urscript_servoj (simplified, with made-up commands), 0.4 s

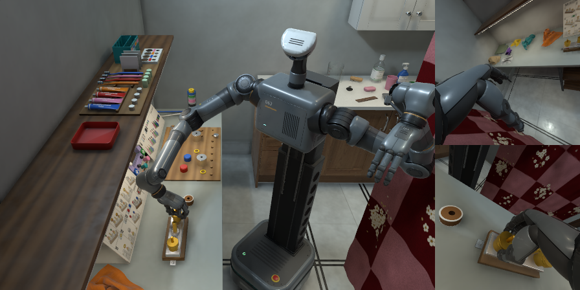R joints 48 41 -51 66 101 -86 -98, 562 -192 81, 0 1 -100, -53 85 1, 41, tips 17 17 123, 26 75 125, 6 74 125, -13 40 66. L joints -24 67 89 135 107 -114 23, 267 442 544, 0 0 -100, -100 0 0, 96, tips 17 13 122, 29 -106 123, 6 -107 125, -18 -107 121. Torso joints 775. Base. Camera 1125 593 1158, -58 -56 -60, -69 72 0
right: servoj([0.8449, 0.7182, -0.8818, 1.1606, 1.7627, -1.4924, -1.7139])
right: rq_move(147)
right: set_thumb([0.017, 0.017, 0.123])
right: set_index([0.026, 0.075, 0.125])
right: set_middle([0.006, 0.074, 0.125])
right: set_ring([-0.013, 0.040, 0.066])
left: servoj([-0.4249, 1.1775, 1.5487, 2.3630, 1.8667, -1.9901, 0.4082])
left: rq_move(0)
left: set_thumb([0.017, 0.013, 0.122])
left: set_index([0.029, -0.106, 0.123])
left: set_middle([0.006, -0.107, 0.125])
left: set_ring([-0.018, -0.107, 0.121])
set_torso([0.775])
set_base([0.000, 0.000, 0.0000])

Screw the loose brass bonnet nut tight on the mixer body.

right: servoj([0.7912, 0.7663, -0.8508, 1.2532, 1.7520, -1.4092, -1.5726])
right: rq_move(194)
right: set_thumb([0.018, 0.036, 0.119])
right: set_index([0.025, 0.066, 0.123])
right: set_middle([0.006, 0.066, 0.122])
right: set_ring([-0.013, 0.040, 0.063])
left: servoj([-0.4241, 1.1762, 1.5527, 2.3635, 1.8704, -1.9932, 0.4092])
set_base([0.000, 0.000, -0.0005])
